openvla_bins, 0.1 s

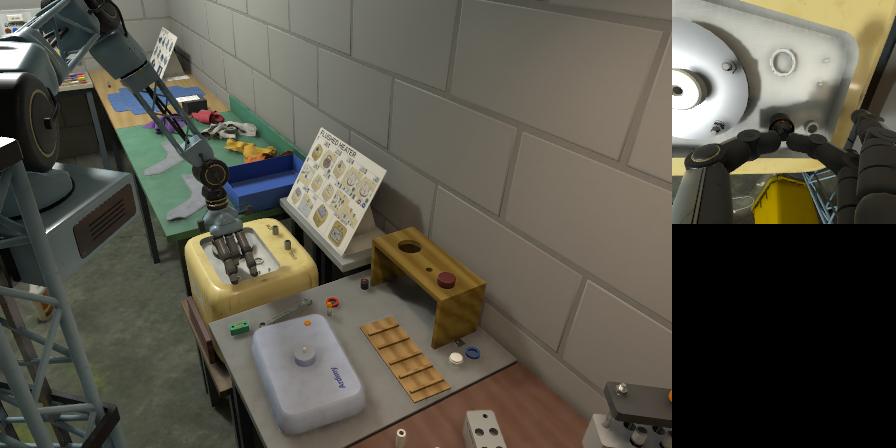R -310 112 1436, 10 91 39, 57 27 -78, 6, tips 0 -16 158, 30 96 176, 0 13 160, -30 98 175. Camera 878, 0 -85 -52

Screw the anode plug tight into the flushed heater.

127 128 128 128 158 146 0 128 129 128 128 128 128 128 128 128 128 126 128
